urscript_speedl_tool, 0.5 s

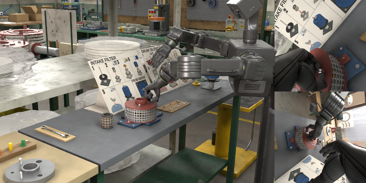R 108 383 1815, -52 84 15, -27 0 -96, 72, tips 13 -3 104, 18 82 105, 4 81 105, -11 82 102, -23 82 89. L 72 531 1632, -9 98 -16, 84 -1 -54, 2, tips 14 -29 90, 15 -51 90, 5 -36 60, -8 -34 54, -18 -33 49. Base. Camera 614, 0 28 96, 100 -1 0

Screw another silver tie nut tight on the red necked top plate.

speedl(in_tool([0.000, 0.001, 0.000, 0.00, 0.00, 0.00]), a=5) # right
rq_move(27) # right
set_thumb([0.000, 0.000, 0.000]) # right
set_index([0.000, 0.000, 0.000]) # right
set_middle([0.000, 0.000, 0.000]) # right
set_ring([0.000, 0.000, 0.000]) # right
set_little([0.000, 0.000, 0.000]) # right
speedl(in_tool([0.000, -0.003, 0.002, 0.29, 0.00, 1.64]), a=5) # left
rq_move(255) # left
set_thumb([0.002, -0.007, -0.005]) # left
set_index([0.001, 0.005, -0.001]) # left
set_middle([0.000, 0.001, -0.009]) # left
set_ring([0.000, 0.000, -0.007]) # left
set_little([0.001, -0.001, -0.007]) # left
set_base([0.000, 0.000, 0.000])
